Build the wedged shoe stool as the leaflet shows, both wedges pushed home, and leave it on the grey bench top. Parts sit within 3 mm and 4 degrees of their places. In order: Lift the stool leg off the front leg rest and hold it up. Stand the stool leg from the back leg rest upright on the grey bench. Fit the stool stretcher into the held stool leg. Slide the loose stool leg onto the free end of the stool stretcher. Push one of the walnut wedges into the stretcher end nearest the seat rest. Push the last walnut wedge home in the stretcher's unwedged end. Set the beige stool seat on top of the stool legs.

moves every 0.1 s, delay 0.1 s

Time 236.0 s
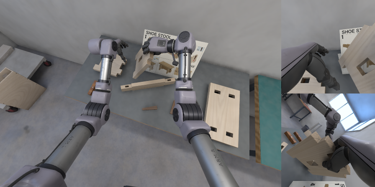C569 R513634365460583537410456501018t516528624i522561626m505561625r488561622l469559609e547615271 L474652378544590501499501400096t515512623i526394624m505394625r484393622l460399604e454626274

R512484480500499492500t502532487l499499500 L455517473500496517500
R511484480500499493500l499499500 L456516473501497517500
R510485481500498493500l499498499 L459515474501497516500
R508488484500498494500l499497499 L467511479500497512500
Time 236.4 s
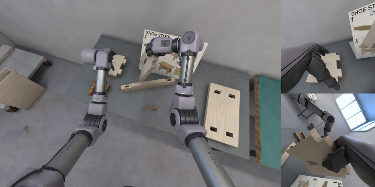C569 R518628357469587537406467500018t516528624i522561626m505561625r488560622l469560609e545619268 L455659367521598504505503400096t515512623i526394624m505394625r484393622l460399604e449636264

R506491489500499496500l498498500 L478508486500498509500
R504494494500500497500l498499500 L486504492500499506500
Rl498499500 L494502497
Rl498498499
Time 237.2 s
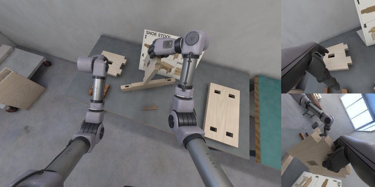C569 R521625352475590537404474498018t516528624i522561626m505561625r488560622l469560609e544621267 L443663360507600505508504400096t515512623i526394624m505394625r484393622l460399604e446640257

Rt501532487l498498500
Rl498498500
Rl498497499
Rl498497499 B501499496
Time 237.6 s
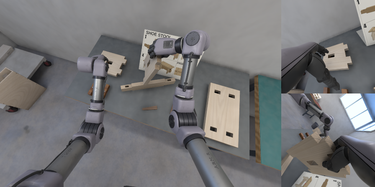C569 R521625352475589537404473498018t516528624i522561626m505561625r488561622l469560610e545621266 L443663360507600505508504400096t515512623i526394624m505394625r484393622l460399604e446640257

Rl498498499 B504496484
Rm500492496l498499500 B509492466
Rl498500500 B514489449
Rl498500500 B517486438
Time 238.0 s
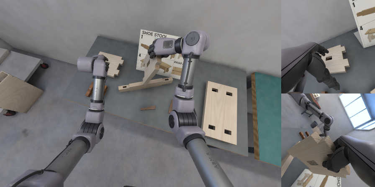C569 R520625351474589537404473498018t516528624i522561626m505561625r488560622l469560609e545621267 L443663360507600505508504400096t515512623i526394624m505394625r484393622l460399604e446640257

Rl498499500 B518485432
Rl498499500 B518484430
Rl498499500 B517486435
Rl498498500 B515488445
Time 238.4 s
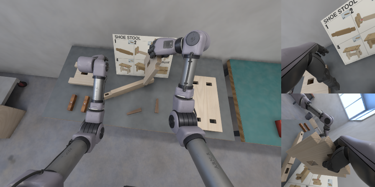C569 R521625352474589537404473498018t515528624i522561626m505561625r488561622l469561609e545621266 L443663360507600505508504400096t515512623i526394624m505394625r484393622l460399604e446640257

Rl498498500 B511491459
Rl498498500 B506495476
Rl498498499
Rl498497499
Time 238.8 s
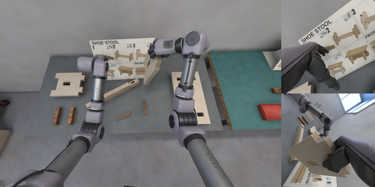C569 R521624352474589537404473498018t515528624i522561626m505561625r488561622l469561609e544621266 L444663360507600505508504400096t515512623i526394624m505394625r484393622l460399604e445640257

Rl498498500
Rl497500500
Rl497499500
Rl497498500
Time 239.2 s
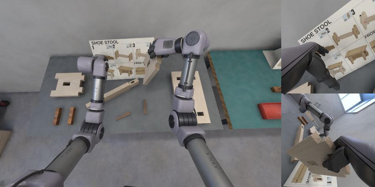C569 R521625352474589537404473498018t515528624i522561626m505561625r488561622l469561609e544621266 L443663360507600505508504400096t515512623i526394624m505394625r484393622l460399604e446640257

Rl497499500
Rl497498500
Rl497498500
Rl497498500
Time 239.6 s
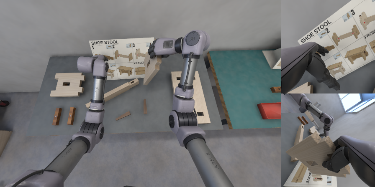C569 R521625352474589537404473498018t515528624i522561626m505561625r488561622l469561609e544621266 L443663360507600505508504400096t515512623i526394624m505394625r484393622l460399604e446640257

Rl497498500
Rl497498499 L499500500
R504499500500500500500l497498499 L494501499500500501500
R510501501499500499500t502532487l497498500 L487502497500500503500
R518504502499499497500l497500500 L475503494499500506500
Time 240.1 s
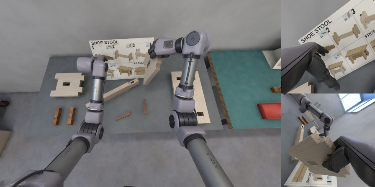C569 R522625352475590537404473498018t515528624i522561626m505561625r488561622l469560609e545621266 L442663360506600505508504400096t515512623i526394624m505394625r484393622l460399604e445641257

R524506503499498496500l497500500 L464505492499500509500
R528508503498498496500l497499500 L454507493499500511500
R528510504498499496500l497499500 L450510494499500512500
R524512506499498495500 L449513497499500512500
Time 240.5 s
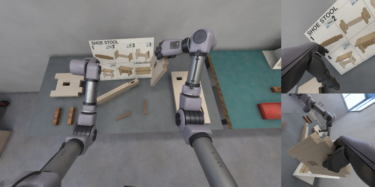C569 R532628353479592534402479497018t515528624i522561626m505562625r488561622l469561609e551620268 L425666357493600503507504400096t515512623i526394624m505394625r484393622l460399604e437642254

R519514507499498495500 L450515500499500512500
R515516508499498495500 L449517503498500512500
R510518508500498496500 L450517505498500512500
R506521510501498495500 L449517505499501513500
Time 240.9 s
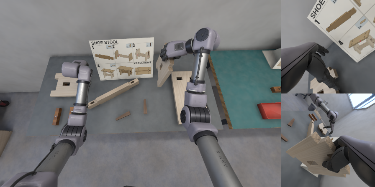C569 R540636355484593532401485494018t515528624i522561626m505562625r488561622l469561609e556617270 L404672357476597501506502400096t515512623i526394624m505394625r484393622l460399603e426641253

R502523511501499495500 L451517505499501512500
R499525512501499495500 L450518504499501512500
R497526514501499495500 L451516505499501512500
R496526514501499495500 L454515503499501511500
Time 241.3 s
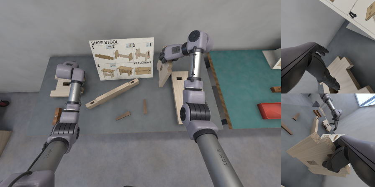C569 R540647360490594533401492492018t515528624i522561626m505562625r488561622l469561609e555614272 L382679358460592499505501400096t515512623i526394624m505394625r484393622l460399603e418637256

R496524513501499495500 L459514502499501510500
R496518510501500496500 L469511501500500508500
R498511506501500497500 L478507501500500506500
R500504503501500498500 L490503501
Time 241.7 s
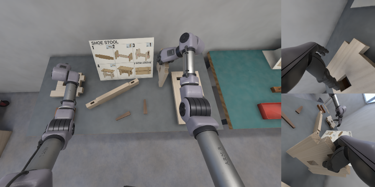C569 R539657365495594533400498491018t515528624i522561626m505562625r488561622l469561609e553608276 L366684359448586498504500400096t515512623i526394624m505394625r484393622l460399603e414633259

L497501501
hold
R500498501
hold
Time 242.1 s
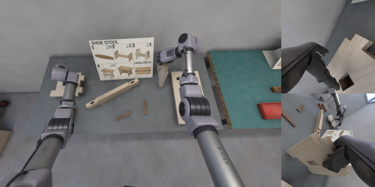C569 R539657365497594534400500491018t515528624i522561626m505562625r488561622l469561609e552608276 L364685359447585498504500400096t515512623i526394624m505394625r484393622l460399603e414632260

hold
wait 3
R499498501
hold
hold
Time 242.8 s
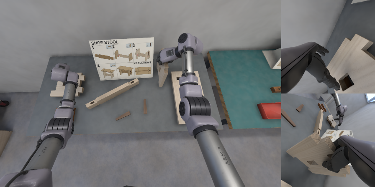C569 R539658365497594534400500491018t515528624i522561626m505562625r488561622l469561609e552607276 L364685359447585498504500400096t515512623i526394624m505394625r484393622l460399603e414633260

hold
hold
hold
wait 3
L500504501t500492501i499506501m500503500r500504500l500501501
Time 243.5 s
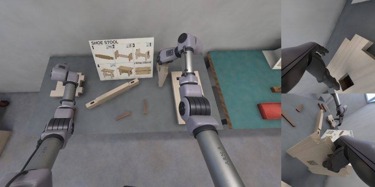C569 R539657365497594534400500491018t515528624i522561626m505562625r488561622l469561609e552607276 L364685359447585498504500400096t515512623i526394624m505394625r484393622l460399603e414633260

L500509501t500490501i499507501m500505500r500505500l501502501
L501514501500501500500i499507501m500505500r500505500
L501517501t500493500i500505500m500505500r500505500
L500518500t500493500i500505500m500505500r500505500
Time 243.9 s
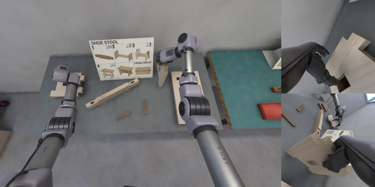C569 R539657365497594534400500491018t515528624i522561626m505562625r488561622l469561609e552607276 L364689359447585498503500400087t515502624i525402626m505399625r484399622l461401605e415632261

L500517500t500493500i500504500m500505500r500505500l500501501
L500513500t500497500i500505500m500505500r500505500l501504502
L501508502i500501500m500505500r501506500l500500501
L501504502m500505500r501506500l500501501
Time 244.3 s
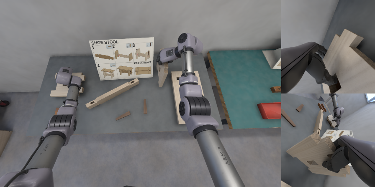C569 R539658365497594534400500491018t515528624i522561626m505562625r488561622l469561609e552607276 L364695359447585498503500400078t514499624i525407625m505405625r485405621l461403606e416631264

Li500499500m500505500r501506500l500501501
Lt501496501i500501500m500501500l501504502
L500500501t501482501i499508501m500503500l501506503
Lt502469499i499515501m500507500l502508503
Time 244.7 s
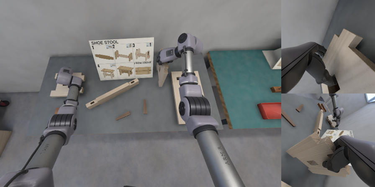C569 R539658365497594534400500491018t515528624i522561626m505562625r488561622l469561609e552607276 L364696359447585498503500400078t514500624i525407625m505407625r485411621l462406607e417631264

Lt503459495i499519500m500510499
Lt503461495r500506500
L500495501l500501500
L499490501
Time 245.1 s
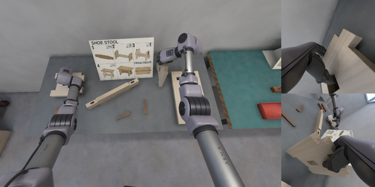C569 R539658365497594534400500491018t515528624i522561626m505562625r488561622l469561609e552607276 L364696359447585498503500400075t514497624i525408626m505407625r486413621l463413610e417631264

L498481502500500499500i499520500m500511499r500504500
L498474502500499498500r500503500
L496471501499499495500
L496474499498499491500
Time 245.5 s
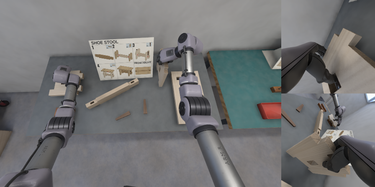C569 R539657365497594534400500491018t515528624i522561626m505562625r488561622l469561609e552607276 L364689359449586499504501400075t516496625i525407625m505407625r486413621l463413609e415632261

L496477498498499486500
L497482497497499482500t499464495
L501484496497500480500
L505484495497501480500
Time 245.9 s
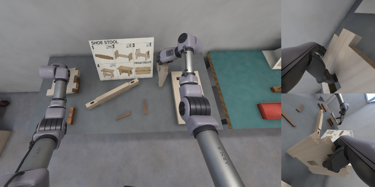C569 R539657365497594534400500491018t515528624i522561626m505562625r488561622l469561609e552607276 L363682357467594496505497400075t515496625i525407625m505407625r486413621l463413609e407630260

L509484493496501480500
L510484491495501479500i499521500r500505500
L510484489495500479500
L509484486496499479500
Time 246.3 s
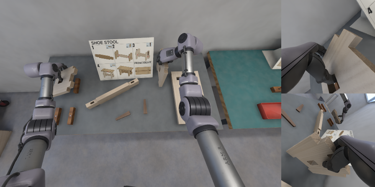C569 R539657365497594534400500491018t515528624i522561626m505562625r488561622l469561609e552607276 L368676354495600492501492400075t513496624i525407625m505406625r486412621l463413609e399626258

L508485482497499479500
L507484479499499479500
L506484478500498479500
L507485477501498479500t505464495m500512500
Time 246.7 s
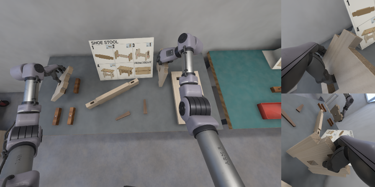C569 R539657365497594534400500491018t515528624i522561626m505562625r488561622l469561609e552607276 L373671346523597491499491400075t512496624i525407626m505406625r485411621l463413609e389622251

L509486476502499479500
L512487473502500479500
L514490472501500480500
L516493471500500480500
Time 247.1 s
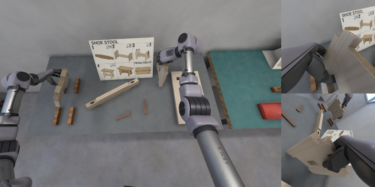C569 R539657365497594534400500491018t515528624i522561626m505562625r488561622l469561609e552607276 L379666335549587494497495400075t512496624i525407626m505406625r485411621l463413609e376615237

L518497469499499480500t507464495
L517501467499499480500
L514506465499499482500
L511509464500499483500
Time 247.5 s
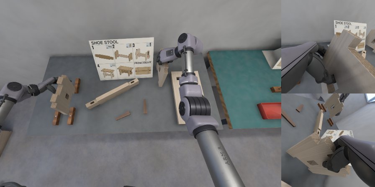C569 R539657365497594534400500491018t515528624i522561626m505562625r488561622l469561609e552607276 L387665322570571495496497400075t512496624i525407625m505406625r485411621l463413609e367605226

L508512465500498485500
L504514470501497487500t508464495
L501517476501497491500
L500518484500498494500
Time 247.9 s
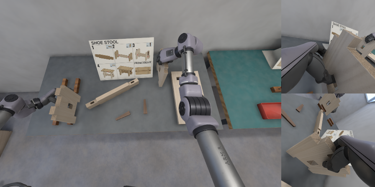C569 R539657365497594534400500491018t515528624i522561626m505562625r488561622l469561609e552607276 L391670308583556499498500400075t512496624i525407626m505406625r485411621l463413609e364600219

L500515493
L500510499499500499500
L499504501
Lt509464495r500506500
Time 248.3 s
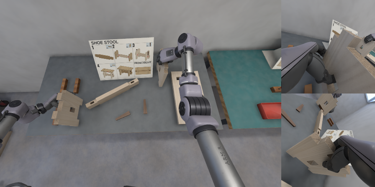C569 R539657365497594534400500491018t515528624i522561626m505562625r488561622l469561609e552607276 L392676305585553500499501400075t512496624i525407626m505406625r485412621l463413609e366606217

hold
L499499501498500500500
hold
hold
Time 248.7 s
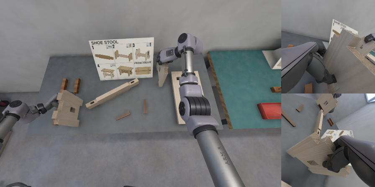C569 R539658365497594534400500491018t515528624i522561626m505562625r488561622l469561609e552607276 L392677305585553500499500400075t514496625i525407625m505406625r486412621l463413609e367607217

hold
hold
L498498501
L497498501
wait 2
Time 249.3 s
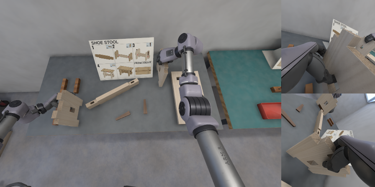C569 R539657365497594534400500491018t515528624i522561626m505562625r488561622l469561609e552607276 L391676305585553500499500400075t514496625i525407625m505406625r486412621l463413609e367607217

hold
L499501501
L499503500498500501500
L500506500
L500507500498500501500
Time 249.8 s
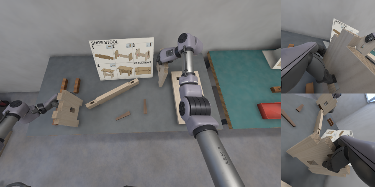C569 R539657365497594534400500491018t515528624i522561626m505562625r488561622l469561609e552607276 L391678305584554499499499400075t514496625i525407625m505406626r486412621l463413609e367607218

L500508500
L500506500
L499504501
L499502502
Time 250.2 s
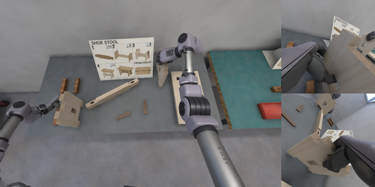C569 R539657365497594534400500491018t515528624i522561626m505562625r488561622l469561609e552607276 L391681305584554499499499400075t514496625i525407625m505406626r486412621l463413609e369610218

hold
Lr500504500
R500498501 L499500500
hold
L500498501
Lt504464495r500503500
